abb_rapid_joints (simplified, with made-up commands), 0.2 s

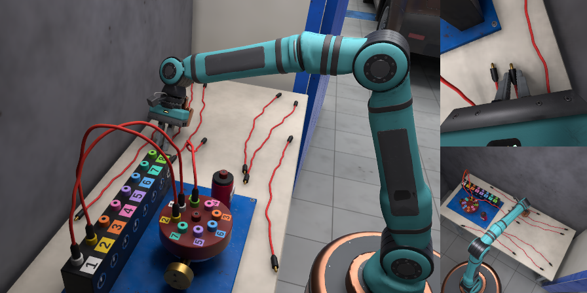R joints 16 18 92 27 71 80, 821 -119 33, 12 41 -90, 96 -28 0, 14. Base. Camera 600 834 704, 4 -83 -56, -99 -10 7
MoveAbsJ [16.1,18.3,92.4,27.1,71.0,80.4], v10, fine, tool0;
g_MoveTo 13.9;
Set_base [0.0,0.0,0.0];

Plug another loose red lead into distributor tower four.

MoveAbsJ [14.5,15.5,90.4,20.5,75.3,82.9], v200, fine, tool0;
g_MoveTo 0.0;
Set_base [-0.1,-0.1,0.0];
